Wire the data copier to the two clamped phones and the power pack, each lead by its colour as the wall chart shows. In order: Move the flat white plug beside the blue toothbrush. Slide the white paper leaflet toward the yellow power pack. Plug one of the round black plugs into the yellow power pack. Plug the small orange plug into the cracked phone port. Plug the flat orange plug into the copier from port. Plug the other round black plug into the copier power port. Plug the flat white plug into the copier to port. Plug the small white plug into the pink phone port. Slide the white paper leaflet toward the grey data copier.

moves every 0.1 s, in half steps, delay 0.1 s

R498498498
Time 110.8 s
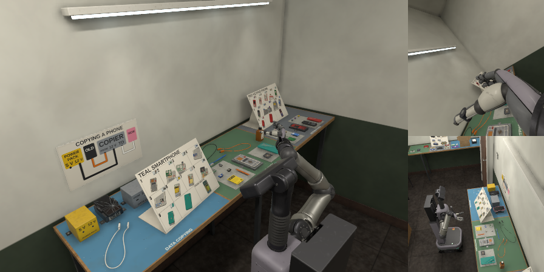C526 R572636547433490573574486566080t513490603i518589604m503590605r489590602e631702506

R498496498
R498490500e500492500
R498480500e500482500
R496470499e502470498
R498460498e502460498
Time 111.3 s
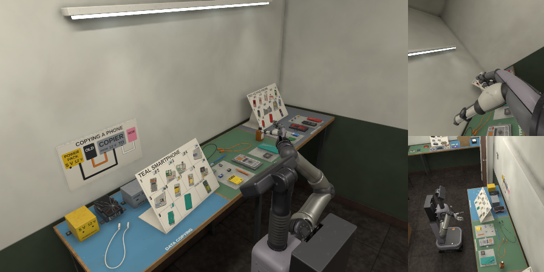C526 R572633547433490573574486566080t513490603i518589604m503590605r489590602e631699506

R498450498e502452498
R498440498e498444500
R498438500e495444503
R498438498e495444503
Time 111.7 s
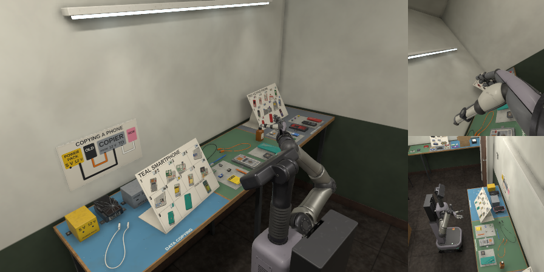C526 R572626547433490573574486566080t513490603i518589604m503590605r489590602e631692506

R498442500e498446502
R498444500e500446500
R498446498e502448498
R496446497e502448498
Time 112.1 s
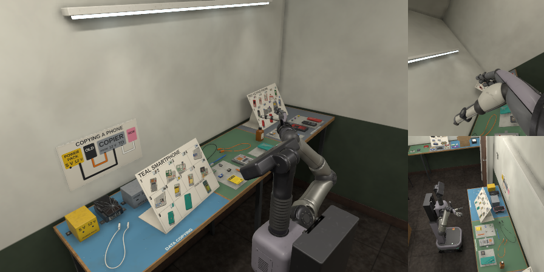C526 R572615547433490573574486566080t513490603i518589604m503590605r489590602e630682506

R498450498e502450498
R496448499e500450500
R498450500e500452500
R498450498e500452500
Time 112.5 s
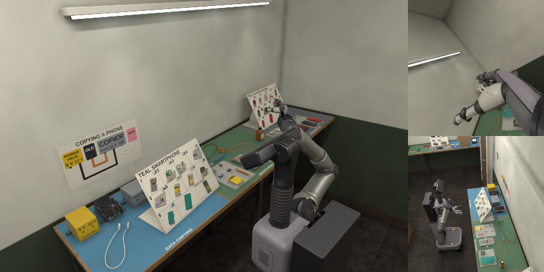C526 R572606547433490573574486566080t513490603i518589604m503590605r489590602e630673506

R498448498e502452500
R498446498e502448498
R498446500e502448498
R498446498e500448500
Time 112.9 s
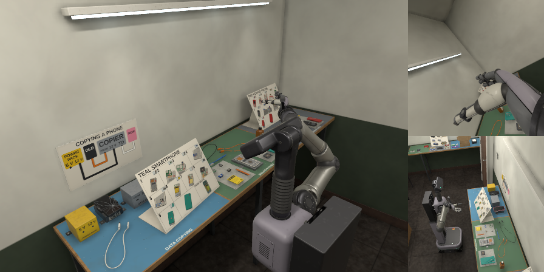C526 R572595547433490573574486566080t513490603i518589604m503590605r489590602e630661506

R496448499e500450500
R496448499e500450500
R498448498e500452500
R498450498e500454500
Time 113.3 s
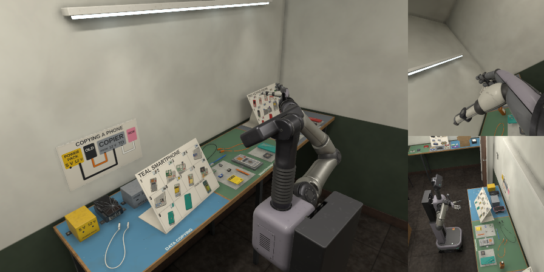C526 R572586547433490573574486566080t513490603i518589604m503590605r489590602e630652506

R498454498e502456500
R496452499e502452498
R496450499e502450498
R498446498e502450498
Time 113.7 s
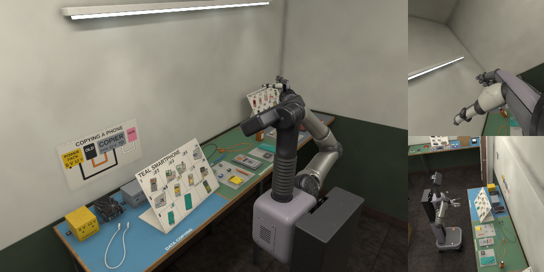C526 R572579547433490573574486566080t513490603i518589604m503590605r489590602e630646506

R498452498e502454498
R498460498e504460499
R496470499e505470497
R496482499e504480499
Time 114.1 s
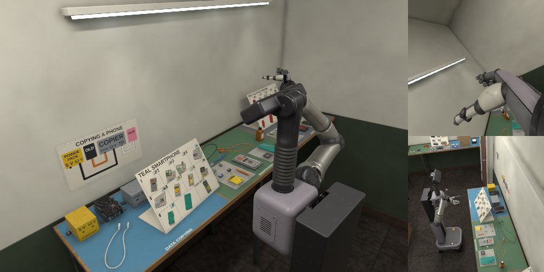C526 R572570547433490573574486566080t513490603i518589604m503590605r489590602e630637506

R498490498
hold
hold
hold
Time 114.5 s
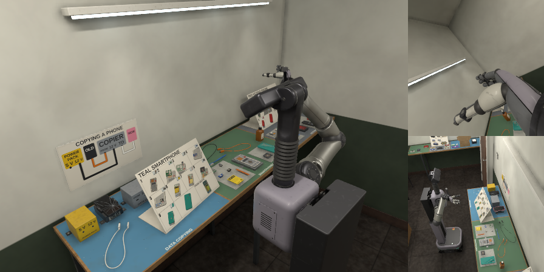C526 R572568547433490573574486566080t513490603i518589604m503590605r489590602e631634506

hold
Rr500499500
Ri501500500r500485501
Ri502500500m501500500r501459492
Rm502500500r502448467
Rr502464457
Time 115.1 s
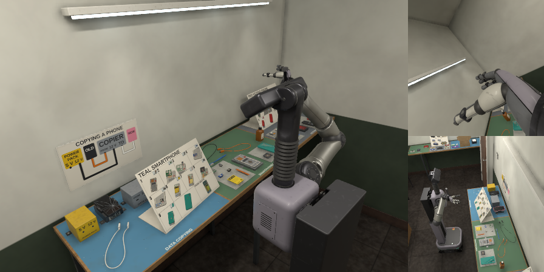C526 R572568547433490573574486566080t513490603i519589604m504590605r490570602e631634506

Rr502486467
hold
Rr500499494
Rt500503501i500495501m500497500r500500496
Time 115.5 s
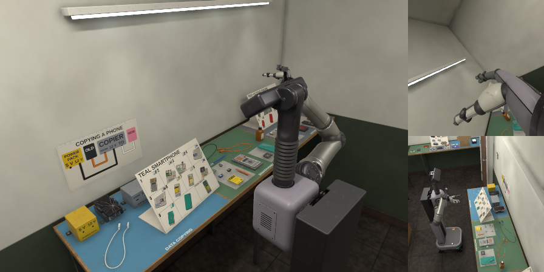C526 R572568547433490573574486566080t513489603i520589604m505590605r492534560e631634506

Rt500511501i500486501m500488500
Rt500511501i500486501m500488500
Rt500512500i500489500m500488500
Rt500511500i500489500m500488500
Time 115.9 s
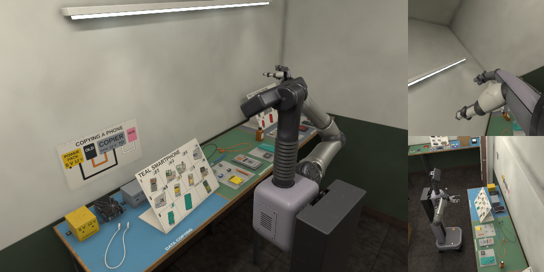C526 R572568547433490573574486566067t513499605i520576606m505580605r492534556e631634506

Rt500512500i500489500m500488500
Rt500513500i500489500m500488500
Rt500511500i500495500m500490500
Rt500503500i500495500m500495500
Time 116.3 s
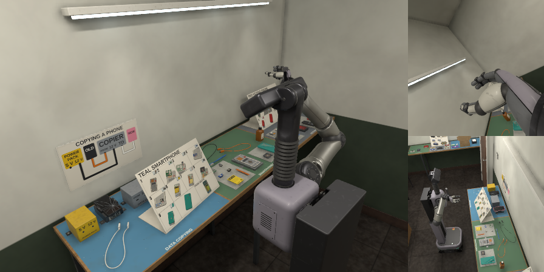C526 R572568547433490573574486566039t513512605i520563606m505565605r492534556e631634506

Rt500503500m500497500
Rt500502499i500497499m500498499
Rt501512497i500494498m500494498r500500498
Rt500502500i500499500m500499500r500500499
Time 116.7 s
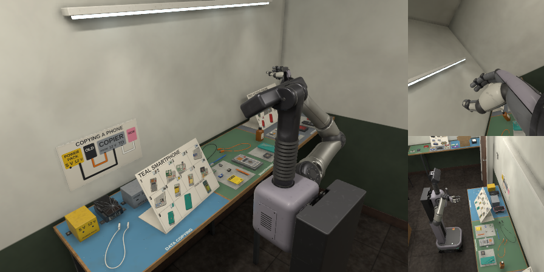C526 R572568547433490573574486566028t513518605i520558605m505559605r492534556e631634506

Rt500507499i500497500m500497500r500500499
Rt499496501i500503501m500502501r500500501
hold
hold
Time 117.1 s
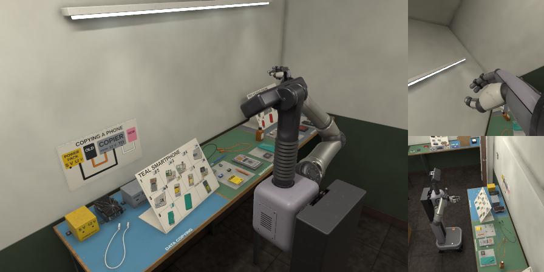C526 R572568547433490573574486566021t513523604i520556605m505557605r492534555e631634506

hold
Rm500501500
R494498497
hold
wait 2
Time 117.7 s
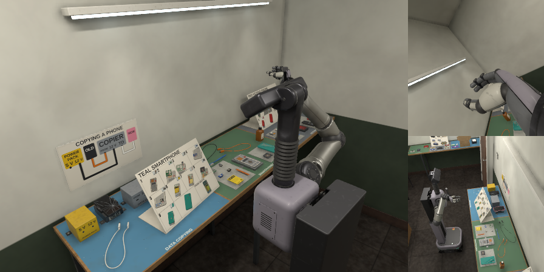C526 R572568547433490573574486566025t512520604i520558605m505559605r492534556e631634506

hold
B501502500
B504508501
B510517503
B516527505
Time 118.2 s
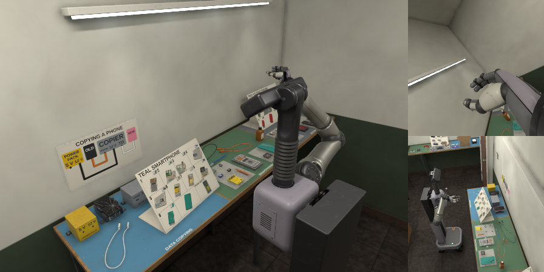C526 R570568546433489573574487566025t512520604i520558605m505559605r492534556e626634506

B521537507
B525545508
B528550509
B530554510
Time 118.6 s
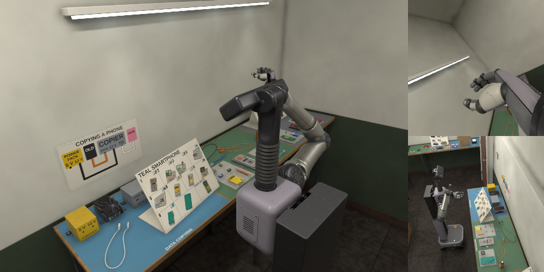C526 R548568542431490572573486567025t512520604i520558605m505559605r492534556e604634503

B532558510
B533560510
B533559510
B531556510
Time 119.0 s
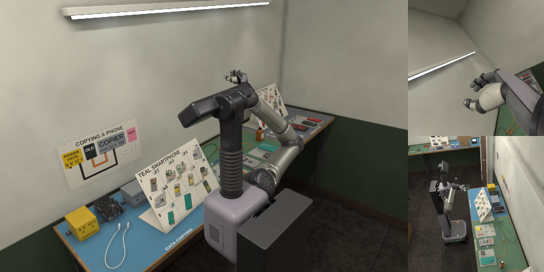C526 R521568536429490570571486569025t512520604i520558605m505559605r492534556e581634499

B529552510
B526547509
B523540507
B518532505
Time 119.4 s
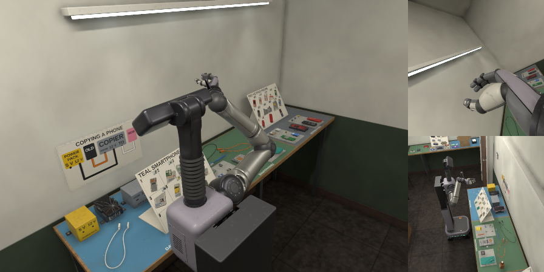C526 R492568529427490568569486571025t512520604i520558605m505559605r492534556e554634493

B513522504
B507512502
hold
hold
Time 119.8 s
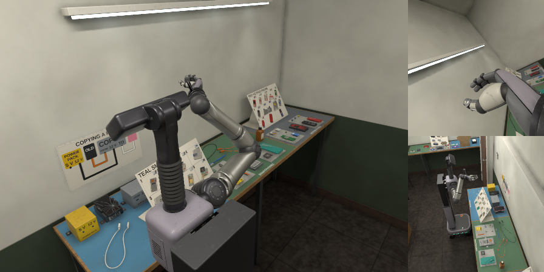C526 R478568526427490567568486572025t512520604i520558605m505559605r492534556e542634491

hold
hold
hold
hold
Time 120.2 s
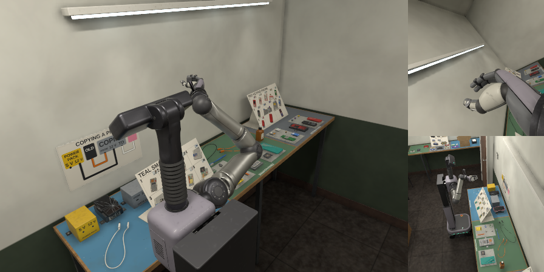C526 R479568526427490567568486572025t512520604i520558605m505559605r492534556e542634491

hold
hold
R496500499
R486504502496496497500
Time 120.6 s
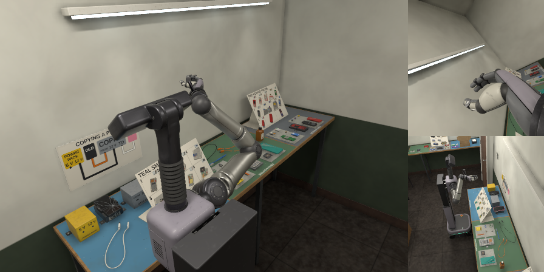C526 R479568526427490567568486572025t512520604i520558605m505559605r492534556e542634491

R464514508489492492500
R438530516480484486500
R411550522471478481500
R387570524462472475500
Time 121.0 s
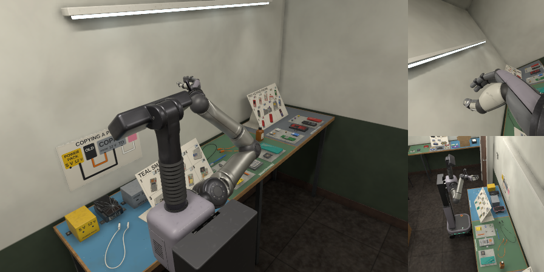C526 R474571527423496564564488576025t512520604i520558605m505559605r492534556e540633491

R366590522452468472500
R349614515443464466500
R338638501433460462500
R330662484422462458500e419456525
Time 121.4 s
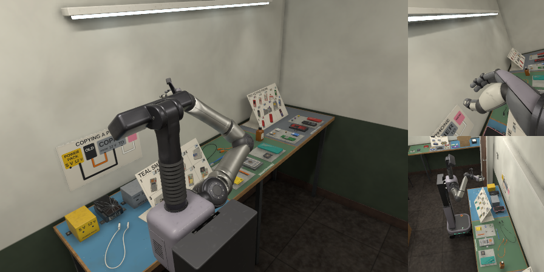C526 R448590531414530542545504589026t512520604i520558605m505559605r492534556e529625496

R332684464414468457500e401454524
R343694447410480455500e383458521
R358694438417494452500e370464515
R379686435429510452500e359474507
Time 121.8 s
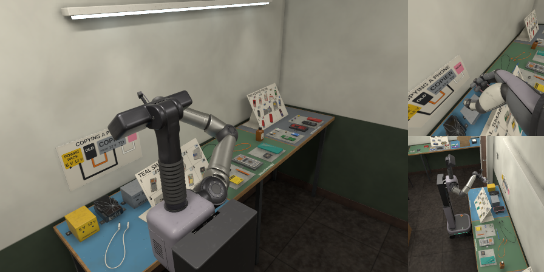C526 R419624524423563502535541584026t512520604i520558605m505559605r492534556e510618500

R399674434445526450500e352484498
R418664435462536451500e350496487
R432654436478542450500e350504475
R444646436492544452500e354516465
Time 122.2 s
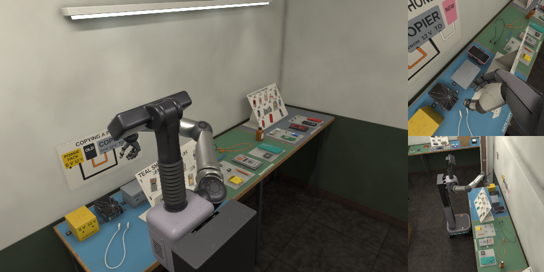C526 R402656512444582488561551560026t512520604i520558605m505559605r492534556e483616498

R454636434502542454500e360524454
R465624431509540459500e371530446
R471610428515538462500e383536438
R478596427519534469500e393542435
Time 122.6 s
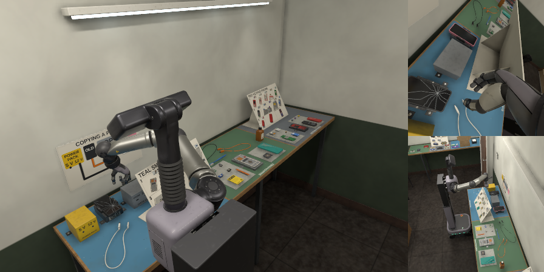C526 R395678503465594498584532543026t512520604i520558605m505559605r492534556e464619492

R484584428523528473500e408542434
R487572433524524478500e420540432
R490560438521520481500e434540436
R493548442520516487500e447532442
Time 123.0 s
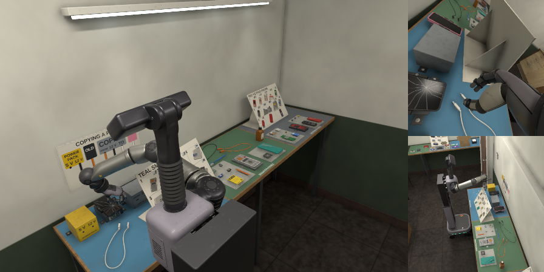C526 R392694491484597515595512529026t512520604i520558605m505559605r492534556e447626480

R494536448518512491500
R497526459515510492500
R497518469511508496500
R499512482507504497500
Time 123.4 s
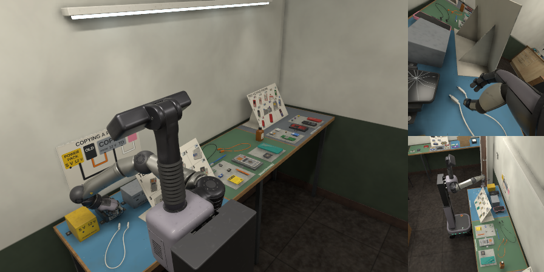C526 R391702482493596527598502521026t512520604i520558605m505559605r492534556e439632471

R500504490
hold
hold
hold
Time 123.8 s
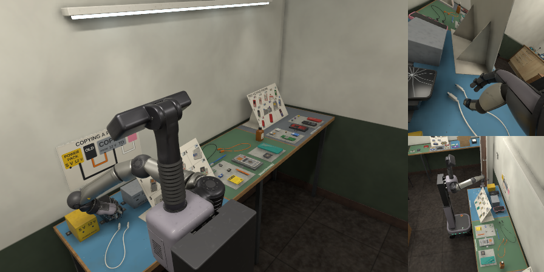C526 R391704480494595530598500519026t512520604i520558605m505559605r492534556e437634469

hold
R502498498
R504498499
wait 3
R501512504t500499500i500501500m500501500
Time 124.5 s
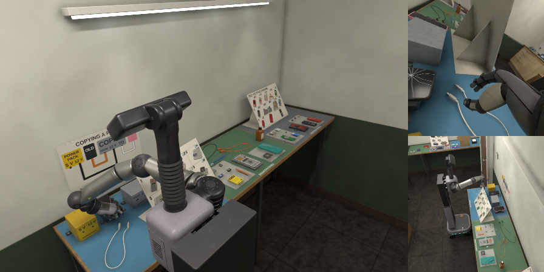C526 R392703480494595530598500519026t512520604i520558605m505559605r492534556e438633469

R504528511
R505552519500502500500
R506566525
R508574528500504500500
